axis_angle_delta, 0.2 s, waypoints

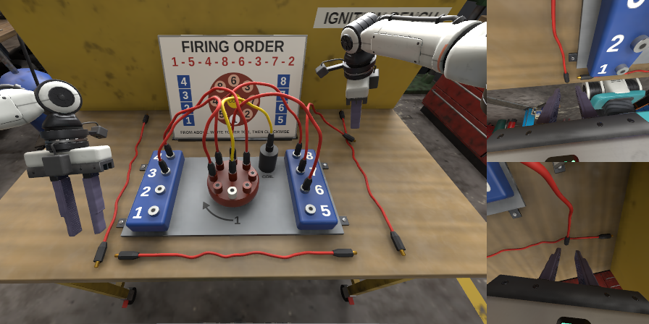R 650 -351 98, 5 -38 -92, 93 -31 18, 36. L 310 327 82, -64 -7 -77, 11 -99 0, 38. Base. Head 0 50. Camera 147 0 490, 64 0 -77, 0 -100 0

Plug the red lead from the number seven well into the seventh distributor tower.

right position: 0.0 0.0 -0.7; rotation: -0.24 -0.86 0.46 0.3; gripper: 3.9
left position: 0.0 0.0 0.0
base: 0.0 0.0 0.0
